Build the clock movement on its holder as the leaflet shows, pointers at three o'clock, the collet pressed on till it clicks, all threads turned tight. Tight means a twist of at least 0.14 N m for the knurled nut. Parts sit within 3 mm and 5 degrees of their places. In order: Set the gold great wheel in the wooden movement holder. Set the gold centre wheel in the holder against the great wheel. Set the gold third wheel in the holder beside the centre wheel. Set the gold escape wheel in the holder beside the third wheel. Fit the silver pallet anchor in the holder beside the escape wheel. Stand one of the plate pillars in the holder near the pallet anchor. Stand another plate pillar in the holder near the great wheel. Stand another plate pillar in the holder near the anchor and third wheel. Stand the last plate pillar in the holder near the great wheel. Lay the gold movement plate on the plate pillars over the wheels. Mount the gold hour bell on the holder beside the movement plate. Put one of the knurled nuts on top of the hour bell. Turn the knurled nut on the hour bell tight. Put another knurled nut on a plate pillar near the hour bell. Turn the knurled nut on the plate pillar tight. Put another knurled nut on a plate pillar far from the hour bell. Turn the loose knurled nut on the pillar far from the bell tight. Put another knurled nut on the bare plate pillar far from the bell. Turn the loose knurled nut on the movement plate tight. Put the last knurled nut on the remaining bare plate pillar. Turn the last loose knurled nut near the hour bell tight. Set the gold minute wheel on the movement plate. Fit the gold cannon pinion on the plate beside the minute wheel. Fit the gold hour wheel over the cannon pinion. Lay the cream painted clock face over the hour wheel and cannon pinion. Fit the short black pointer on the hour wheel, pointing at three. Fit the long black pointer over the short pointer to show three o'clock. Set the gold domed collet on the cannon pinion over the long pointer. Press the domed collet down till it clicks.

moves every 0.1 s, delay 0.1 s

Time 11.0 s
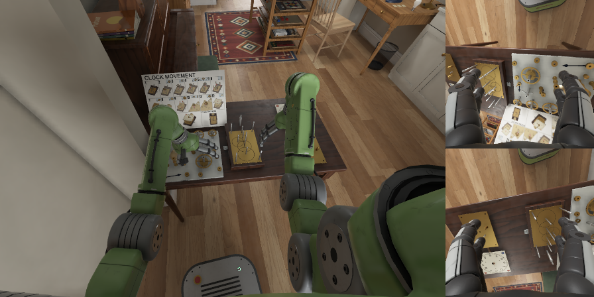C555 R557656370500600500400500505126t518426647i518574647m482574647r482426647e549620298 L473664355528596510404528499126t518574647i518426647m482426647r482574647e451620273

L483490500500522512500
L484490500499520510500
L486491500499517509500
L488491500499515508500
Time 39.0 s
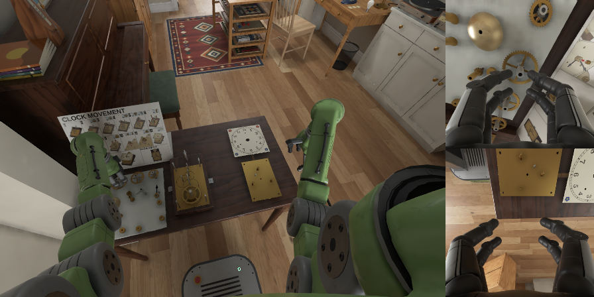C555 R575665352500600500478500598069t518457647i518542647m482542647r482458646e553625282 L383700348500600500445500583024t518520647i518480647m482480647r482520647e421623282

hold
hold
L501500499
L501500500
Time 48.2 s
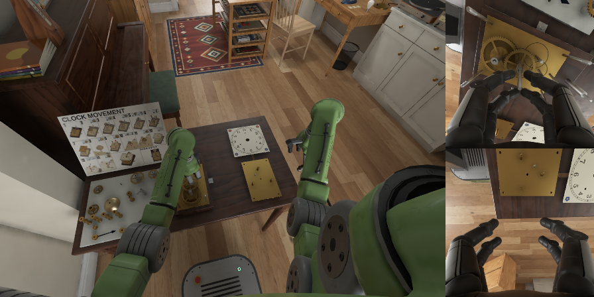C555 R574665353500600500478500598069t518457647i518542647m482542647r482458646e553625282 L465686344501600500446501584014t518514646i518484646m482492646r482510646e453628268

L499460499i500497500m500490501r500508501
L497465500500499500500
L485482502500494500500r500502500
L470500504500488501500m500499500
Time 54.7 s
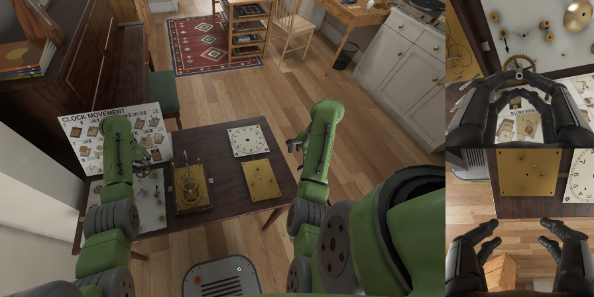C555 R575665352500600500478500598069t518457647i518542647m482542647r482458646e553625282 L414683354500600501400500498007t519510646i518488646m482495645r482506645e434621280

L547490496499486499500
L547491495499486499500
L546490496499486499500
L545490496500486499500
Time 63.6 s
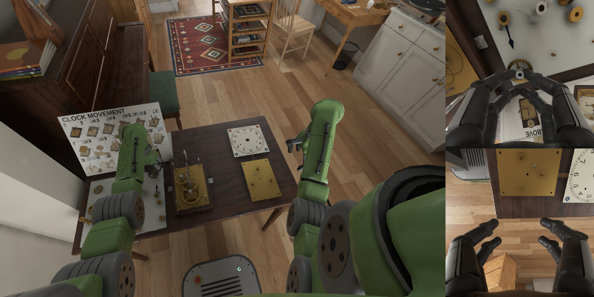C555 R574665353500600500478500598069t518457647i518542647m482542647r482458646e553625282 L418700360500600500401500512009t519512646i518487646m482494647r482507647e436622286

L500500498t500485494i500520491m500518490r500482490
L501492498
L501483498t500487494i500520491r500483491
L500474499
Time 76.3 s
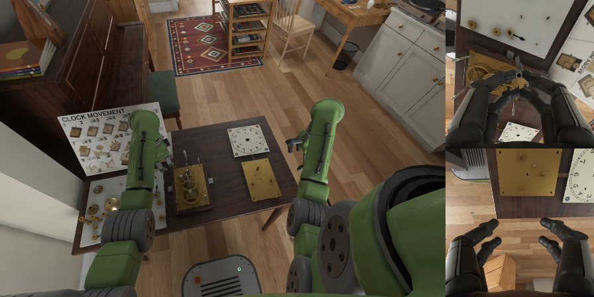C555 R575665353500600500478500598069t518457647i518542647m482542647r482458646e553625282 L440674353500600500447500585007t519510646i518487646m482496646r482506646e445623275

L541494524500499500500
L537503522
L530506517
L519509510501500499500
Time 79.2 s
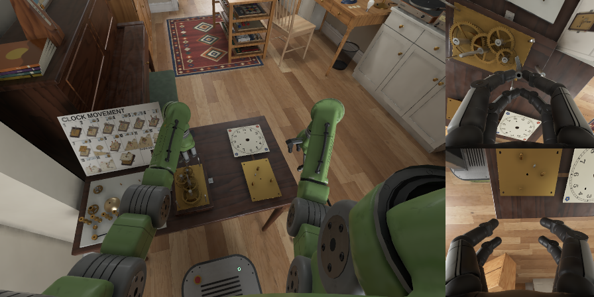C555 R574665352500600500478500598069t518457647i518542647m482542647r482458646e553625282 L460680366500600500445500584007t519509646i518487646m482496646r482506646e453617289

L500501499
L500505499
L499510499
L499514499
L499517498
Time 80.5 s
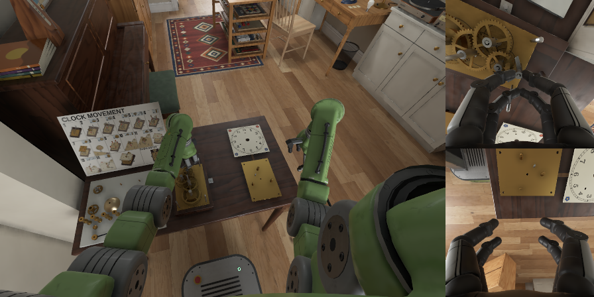C555 R574665352500600500478500598069t518457647i518542647m482542647r482458646e553625282 L460694366500600500445500584007t519509646i518487646m482496646r482506646e453620290

Lt500490496i500514495m500515493r500486494
Lt500497499i500505499m500505498r500495498
L499499498t500501500i500499500m500499500r500501500
L499498498t500501500i500499500m500499500
L499495499t500501500i500498500m500499500r500501500
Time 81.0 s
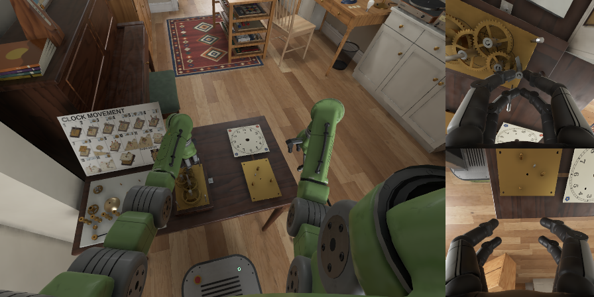C555 R574665352500600500478500598069t518457647i518542647m482542647r482458646e552625282 L460693366500600500445500584009t519511647i518486646m482494647r482508646e453620290

L499491499t500502500i500497500m500498500r500502500
L500487499t500505500i500494500m500493500r500507500
L500485499t500508500i500492500m500487500r500511500
L500489499t500506500i500495500
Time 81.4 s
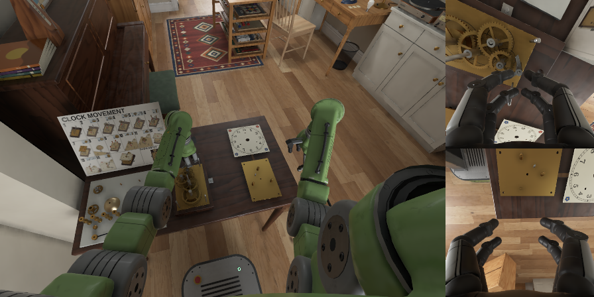C555 R575665352500600500478500598069t518457647i518542647m482542647r482458646e553625282 L460689366500600500445500584018t519515647i518481646m482490647r482512646e453620289

Li500499500
Li500502500
hold
L499498498t500502500i500499500m500498500r500503500
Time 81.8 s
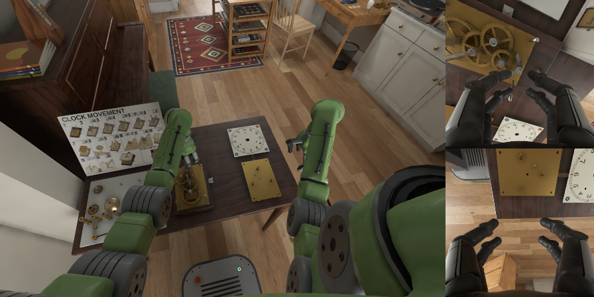C555 R574665352500600500478500598069t518457647i518542647m482542647r482458646e553625282 L460688366500600500445500584025t519520647i518479646m482480647r482519646e453619289

L499488498m500498500
L497479497r500502500
L486483488500499500500
L472494477500498500500
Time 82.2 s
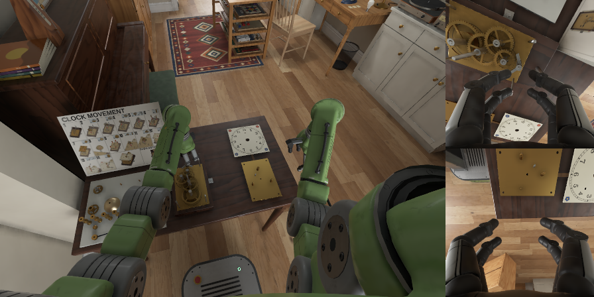C555 R574665352500600500478500598069t518457647i518542647m482542647r482458646e553625282 L459682365500600500445500583028t519522647i518478646m482479647r482522647e453618288

L462500470500497500500
L457501467500497500500
L455502465500497500500
L456503465499497500500e486513472
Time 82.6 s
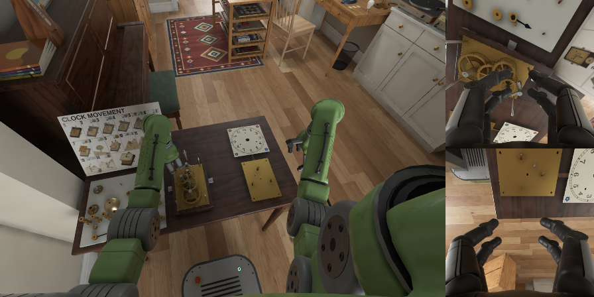C555 R575665352500600500478500598069t518457647i518542647m482542647r482458646e553625282 L443682353500600501442499581028t519522647i518478646m482478647r482522647e447624277

L456506465499497500500e488512474
L456508466499497500500e489511475
L456508465499497501500e491509477
L456508465499497501500e492508478
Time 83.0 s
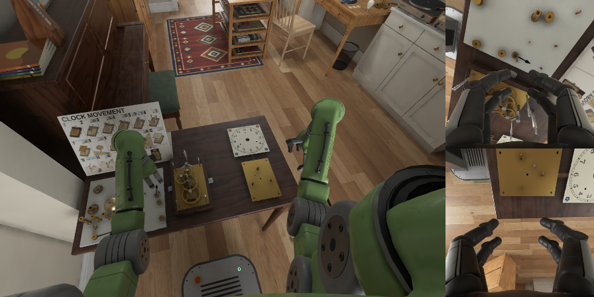C555 R575664353500600500478500598069t518457647i518542647m482542647r482458646e553625282 L424684338501600501438500578028t519522647i518478646m482478647r482522647e442628264

L456509465500497500500e493507480
Re500499501 L457509466500497500500e494508482
L457508466499497501500
L458508467499497501500
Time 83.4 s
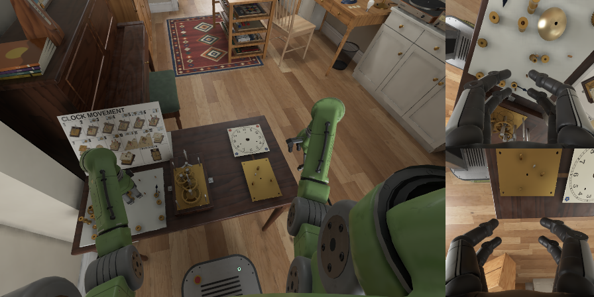C555 R575664353500600500478500598069t518457647i518542647m482542647r482458646e553624283 L406688324501600501434500575028t519522647i518478646m482478647r482522647e439632255

L465507473500497501500
L474506479
L486508488
L496509496
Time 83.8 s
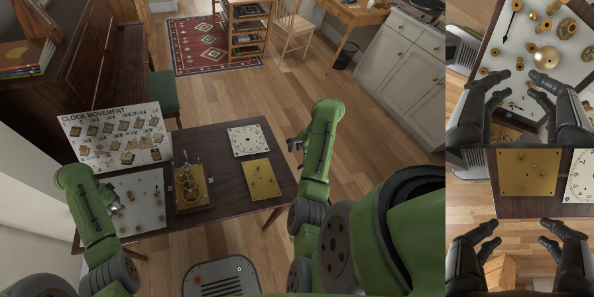C555 R575664353500600500478500598069t518457647i518542647m482542647r482458646e553624283 L392691313501600501432500573028t519522647i518478646m482478647r482522647e437633251

L500507499
hold
hold
L501499499500499500500
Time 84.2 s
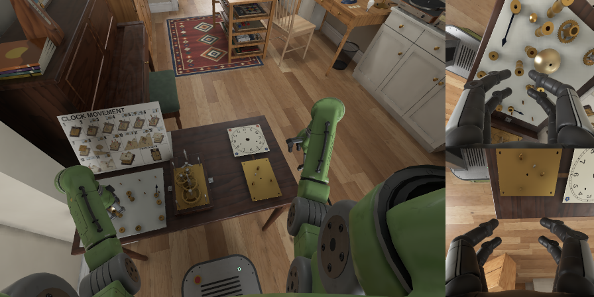C555 R575664353500600500478500598069t518457647i518542647m482542647r482458646e553624282 L391693313500600500432500573028t519522647i518478646m482478647r482522647e437634250

hold
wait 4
L501500500
hold
hold
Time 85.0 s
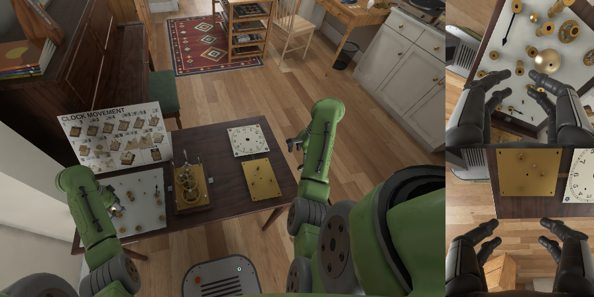C555 R575664353500600500478500598069t518457647i518542647m482542647r482458646e553624282 L392693313500600500431500573028t519522647i518478646m482478647r482522647e437634250

hold
L500506499
L501513500
L501516499
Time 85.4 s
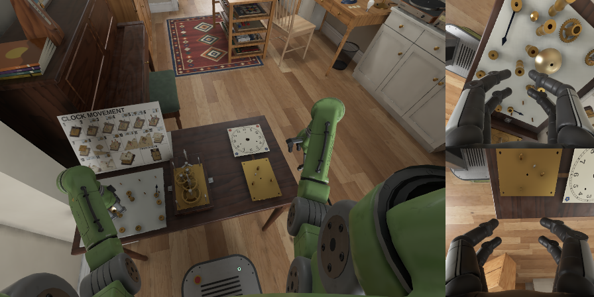C555 R575664353500600500478500598069t518457647i518542647m482542647r482458646e553624282 L392695313500600500431500573028t519522647i518478646m482478647r482522647e437635250

L500513499
L500507499
L500502499
hold
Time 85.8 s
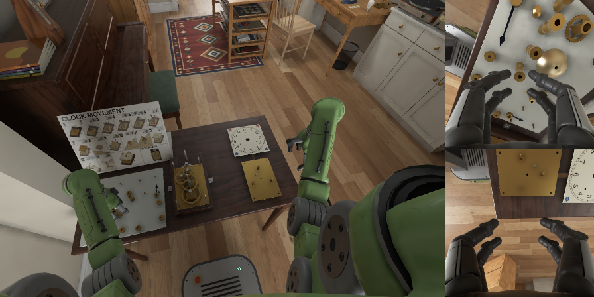C555 R575664353500600500478500598069t518457647i518542647m482542647r482458646e553624282 L392700313500600500431500573028t519522647i518478646m482478647r482522647e437636250

hold
Lt500497500i500502500m500503500r500497500
Lt500495500i500504500m500506500r500495500
Lt500495500
Lt500495500i500504500m500506500r500495500
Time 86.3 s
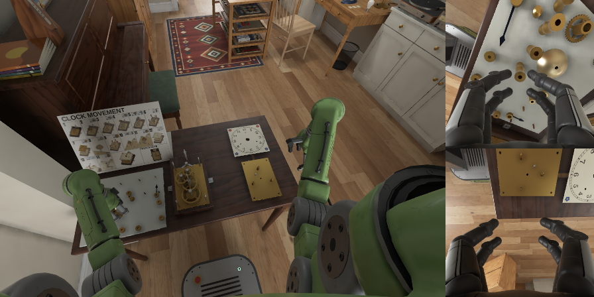C555 R575664353500600500478500598069t518457647i518542647m482542647r482458646e553624282 L392700313500600500431500573024t519519647i518479646m482481647r482520647e437636250

Lt500495500i500504500m500506500r500495500
Lt500495500i500504500m500506500r500495500
Lt500495500i500504500m500506500r500495500
Lt500499500i500501500m500506500r500495500
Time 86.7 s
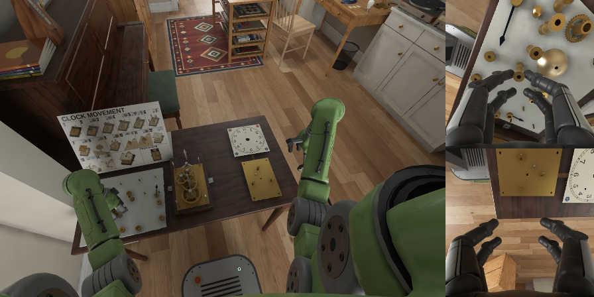C555 R575664353500600500478500598069t518457647i518542647m482542647r482458646e553624282 L392700313500600500431500573013t519513647i518484646m482488647r482514647e437636250

Li500499500m500506500r500495500
Lr500495500
Lr500495500
Lt500496498i500505498m500505497r500496498
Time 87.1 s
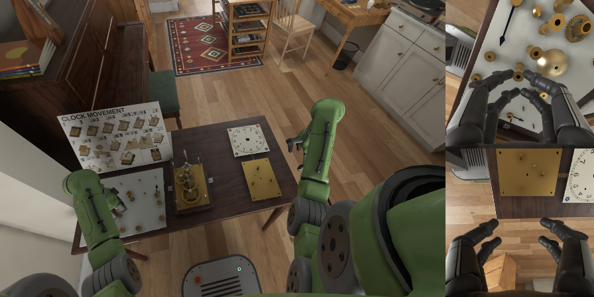C555 R575664353500600500478500598069t518457647i518542647m482542647r482458646e553624282 L392700313500600500431500573013t519512647i518483647m482494647r482509647e437636250

Lt500491496i500513495m500513493r500489494
Lt500486494i500520492m500520489r500482490
L500498499i500520492r500482490
L501490499t500487494i500519492m500519490
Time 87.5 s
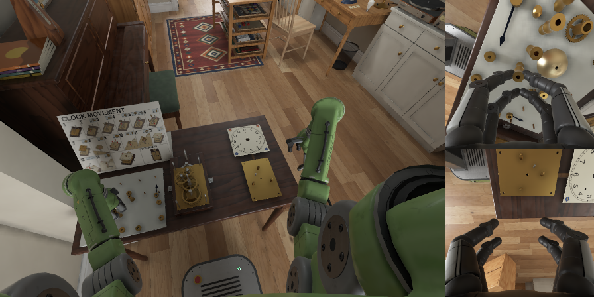C555 R575664353500600500478500598069t518457647i518542647m482542647r482458646e553624282 L392700313500600500431500573009t519510646i518485646m482496646r482507646e437636250

L501480499
L500475499i500518492
L502474501500501500500
L515480509500504500500
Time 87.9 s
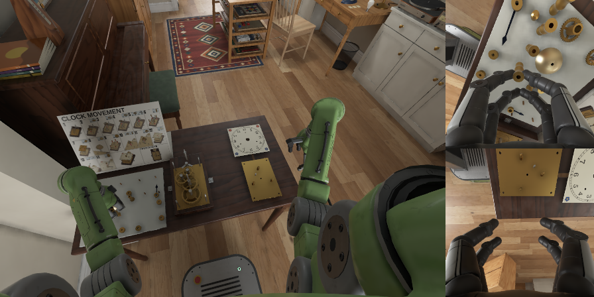C555 R575664353500600500478500598069t518457647i518542647m482542647r482458646e553624282 L392693313500600501431500573009t519510646i518486646m482496646r482507646e437634250

L529487518499507500500
L539490525499509500500
L544489529500510500500
L547488529500511499500
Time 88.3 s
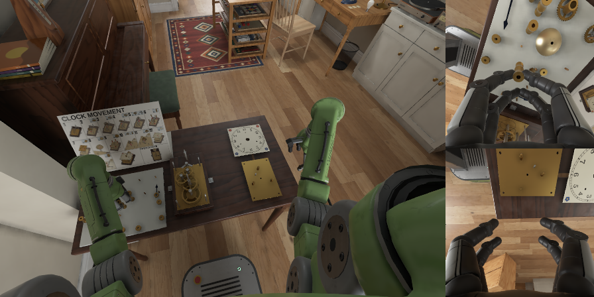C555 R575664353500600500478500598069t518457647i518542647m482542647r482458646e553624283 L403686320499600500438500579009t519510646i518486646m482496646r482507646e439632252

L547488530500512499500
L546488529500511499500
L546488529501511499500
L546488529501511499500
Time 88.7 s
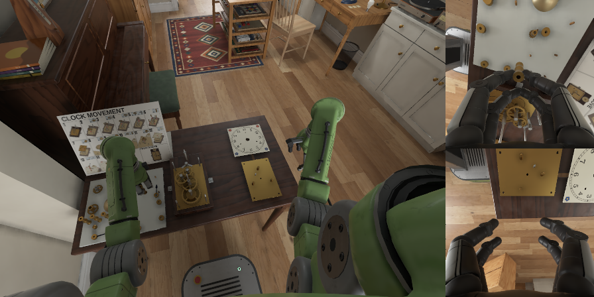C555 R575664353500600500478500598069t518457647i518542647m482542647r482458646e553624282 L423682333499600499452500588009t519510646i518486646m482496646r482507646e442629259

L546488529500511499500
L546487530500512499500
L545487530501512499500
L545488529501511499500
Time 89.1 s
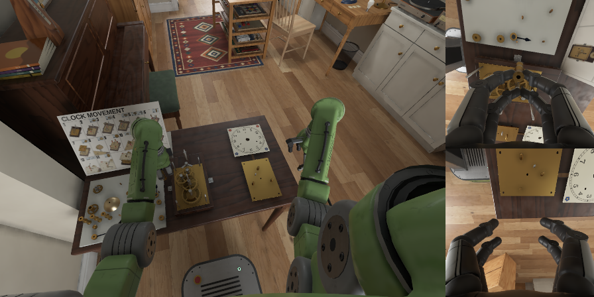C555 R575664353500600500478500598069t518457647i518542647m482542647r482458646e553624282 L443677347500600499468501595009t519510646i518486646m482496646r482507646e447624270

L546488529501510499500
L545487528501511500500
L543488527501511500500
L536490523501509499500
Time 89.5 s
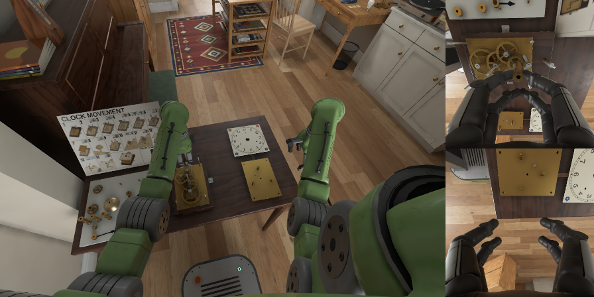C555 R574664353500600500478500598069t518457647i518542647m482542647r482458646e553624282 L463672360499600499484500599009t519510646i518486646m482496646r482507646e454618283

L527493518501506499500
L514501509501503499500
L503509501
L498508498
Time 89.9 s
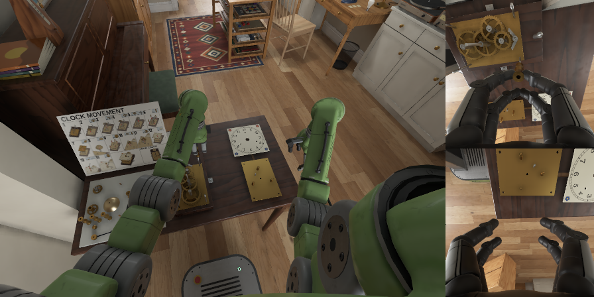C555 R574664352500600500478500598069t518457647i518542647m482542647r482458646e552624282 L475670368500600500494500600009t519510646i518486646m482496646r482507646e459612292

hold
L499500499
hold
hold
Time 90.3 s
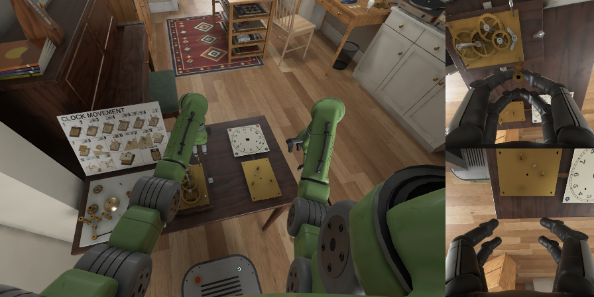C555 R574664352500600500478500598069t518457647i518542647m482542647r482458646e553624282 L475672368500600500494500600009t519510646i518486646m482496646r482507646e460613292

L499500499
L499501500499500500500
L499501500
L499501499
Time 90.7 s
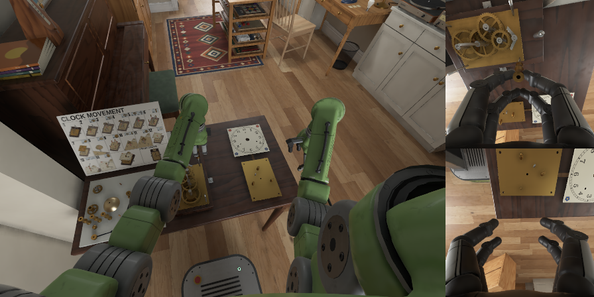C555 R574664352500600500478500598069t518457647i518542647m482542647r482458646e552624282 L475673368500600499494501600009t519510646i518486646m482496646r482507646e460613292

L499502498
L499502498
L499502498
L499503498
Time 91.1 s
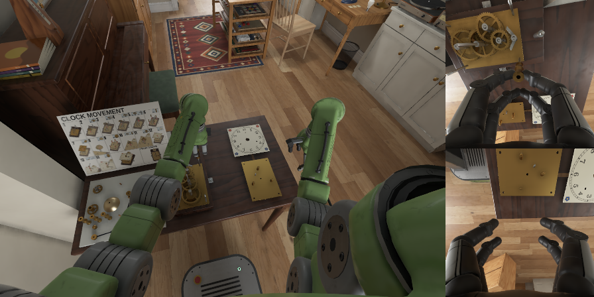C555 R574664352500600500478500598069t518457647i518542647m482542647r482458646e552624282 L475674368500600499494501600009t519510646i518486646m482496646r482507646e460613293

hold
hold
hold
hold
hold
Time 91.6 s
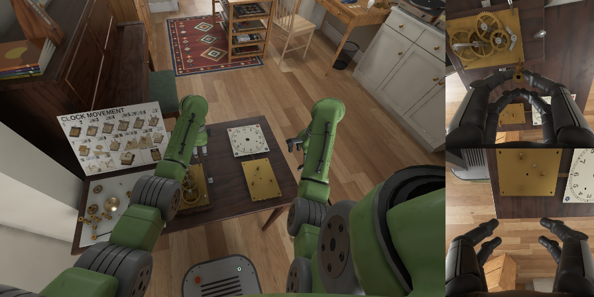C555 R574664352500600500478500598069t518457647i518542647m482542647r482458646e552624282 L475675368500600499494501600009t519510646i518486646m482496646r482507646e460613292

L499498498
hold
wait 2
L499502498
L499505498
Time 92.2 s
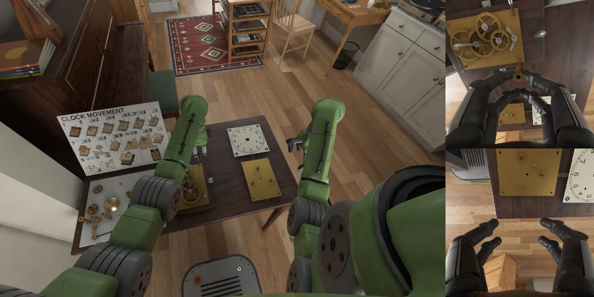C555 R574664352500600500478500598069t518457647i518542647m482542647r482458646e552624282 L475675368500600499494501600009t519510646i518486646m482496646r482507646e460613292

L499511499
L499516499
L499518498
L499517499
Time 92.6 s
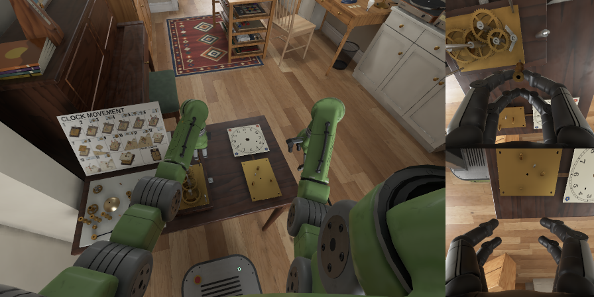C555 R574664352500600500478500598069t518457647i518542647m482542647r482458646e552624282 L475681368500600499494501600009t519510646i518486646m482496646r482507646e460615292

L499518499
L499518498
L499517498
L499517498
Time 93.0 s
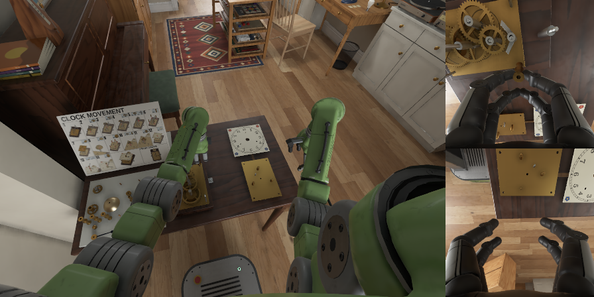C555 R574664352500600500478500598069t518457647i518542647m482542647r482458646e552624282 L475689368500600499494501600009t519510646i518486646m482496646r482507646e460616293

L499512498
L499506498
L499502498
hold
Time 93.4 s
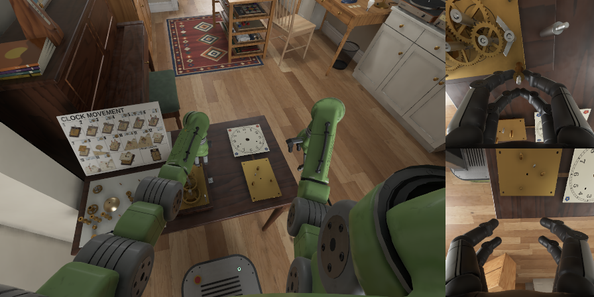C555 R574664352500600500478500598069t518457647i518542647m482542647r482458646e552624282 L475694368500600499494501600008t519510646i518486646m482496646r482507646e460617293

hold
Lt500490496i500513495m500514493r500487494
L499498498t500496499i500505499m500505498r500495498
Lt500501500i500499500m500499500r500501500
Li500499500m500499500r500501500
Lt500501499i500498499m500498499r500501499
L499497499t500502500i500498500m500498500r500502500
L499490499t500505500i500494500m500493500r500507500
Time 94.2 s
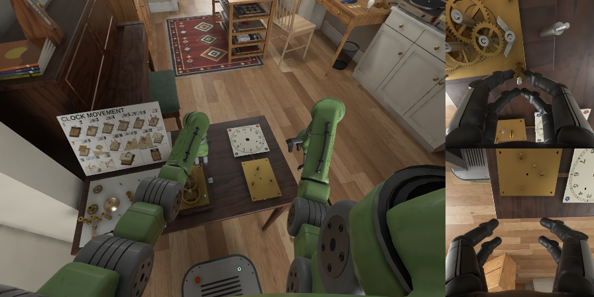C555 R574664352500600500478500598069t518457647i518542647m482542647r482458646e552624282 L475693368500600499494501600013t519513647i518484646m482494646r482509646e460617293

L500482499t500510500i500490501m500485501r500512501
L500476498i500492500m500487500
L497475497t500503500i500497500m500491500r500507500
L486478490500498500500i500501500
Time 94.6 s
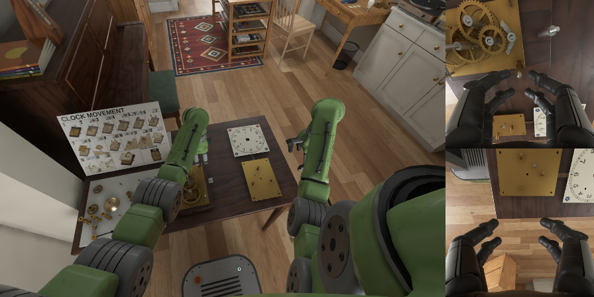C555 R574664352500600500478500598069t518457647i518542647m482542647r482458646e552624282 L475687368500600499494501600030t519522647i518476646m482482647r482519647e460617292

L472484482500494500500i500503500
Re500499501 L461486475500492500500e482515475
L455487472500491500500
L452491470499490500500
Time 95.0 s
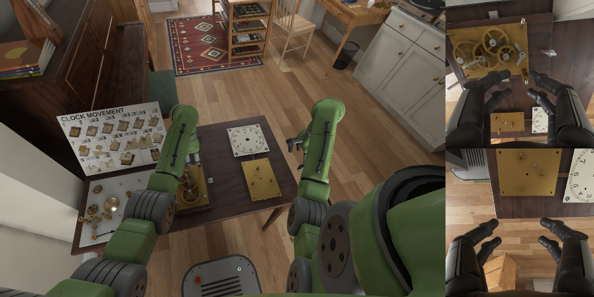C555 R574664352500600500478500598069t518457647i518542647m482542647r482458646e552624282 L465679361500600501487500599028t519522647i518477646m482478646r482522646e454620284

L452496470499490500500
L453503470499490501500
L453508470499490501500
L452510470499489500500
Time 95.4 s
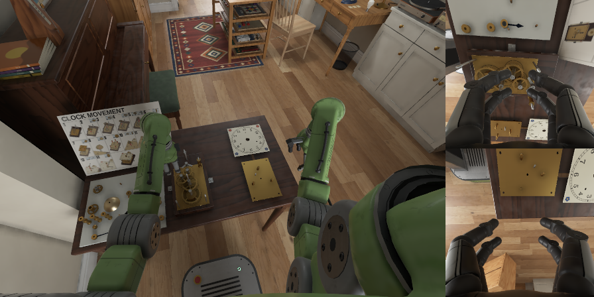C555 R575664353500600500478500598069t518457647i518542647m482542647r482458646e553624282 L445677349500600501473499596028t519522647i518478646m482478646r482522646e447625272

L452510470499490500500
L453510470499490501500
L453509470500490501500
L453509471500490501500
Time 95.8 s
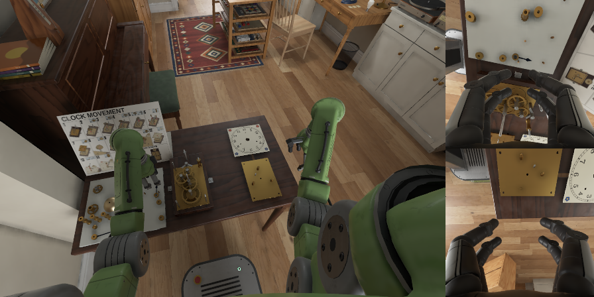C555 R575664353500600500478500598069t518457647i518542647m482542647r482458646e553624282 L425681337500600500458500591028t519522647i518478646m482478646r482522646e442629262

L453510471500490501500
L453510470499490500500
L453509470499490500500
L453509470500490501500
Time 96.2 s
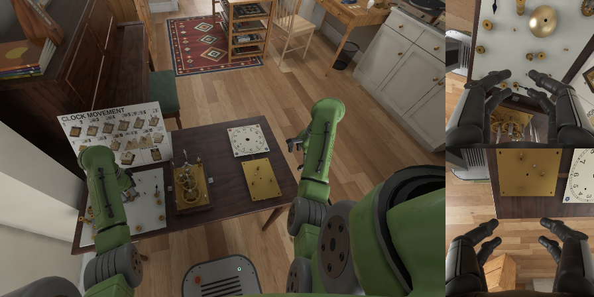C555 R575664353500600500478500598069t518457647i518542647m482542647r482458646e553624282 L404686324501600500445500583028t519522647i518478646m482478646r482522646e438631255

L454509471500490501500
L462508476500492501500
L471506482500494501500
L484507490
